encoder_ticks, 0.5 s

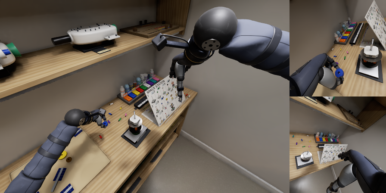R joints 106 42 -76 117 -104 97 -108, 492 -129 527, 0 0 -100, 100 0 0, 96, tips 15 -12 123, 21 106 124, 4 106 125, -13 107 122, -28 104 102. L joints 21 32 -21 107 30 -74 39, 561 212 213, 2 -25 -97, -100 -10 0, 14, tips 16 -26 124, 15 -65 125, 7 -45 63, -10 -43 56, -22 -41 51. Torso joints 876. Base. Head -2 41. Camera 135 -3 776, 76 -3 -65, -3 -100 0
3249,2528,1187,3383,862,3149,823,96,15,-12,123,21,106,124,4,106,125,-13,107,122,-28,104,102,2286,2417,1803,3260,2384,1209,2491,14,16,-26,124,15,-65,125,7,-45,63,-10,-43,56,-22,-41,51,876,0,0,2048,2026,2511

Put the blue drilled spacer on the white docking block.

3249,2528,1187,3382,862,3148,822,96,15,-12,123,21,106,124,4,106,125,-13,107,122,-28,104,102,2479,2322,1699,3122,2548,1190,2261,0,15,-36,122,16,-54,122,7,-45,63,-11,-43,56,-22,-41,51,876,0,0,2048,2026,2511
